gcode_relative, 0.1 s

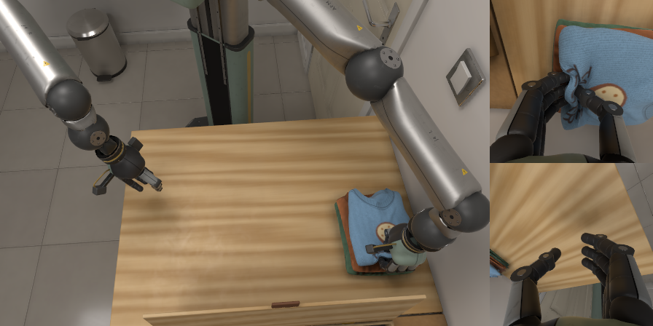R 466 209 134, -11 26 -96, 6 -96 -27, 32, tips 0 -26 145, 23 24 146, 0 24 147, -23 24 146. L 265 801 68, -1 0 -100, -78 -63 1, 4, tips 0 11 143, 23 -7 145, 0 -10 146, -23 -8 146. Base. Camera 616 628 925, -37 -28 -88, -57 82 -2

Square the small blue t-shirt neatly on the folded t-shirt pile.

T1 G91 G1 X0.0 Y0.0 Z0.0 A0.0 B0.0 C0.0 S32.0
T2 G91 G1 X0.1 Y-0.7 Z-0.5 A0.0 B0.0 C0.0 S0.0
